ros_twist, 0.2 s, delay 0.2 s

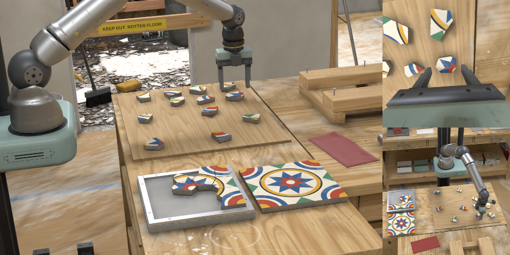R 658 184 57, 0 0 -100, 100 -5 0, 74. Base. Camera 200 -1729 723, 15 91 -38, 98 -18 -5

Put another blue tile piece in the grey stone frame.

twist: {linear: {x: -0.005, y: -0.004, z: -0.040}, angular: {x: 0.00, y: 0.00, z: 0.09}}
gripper: {position: 0.074}
cmd_vel: {linear: {x: 0.000, y: 0.000}, angular: {z: 0.00}}
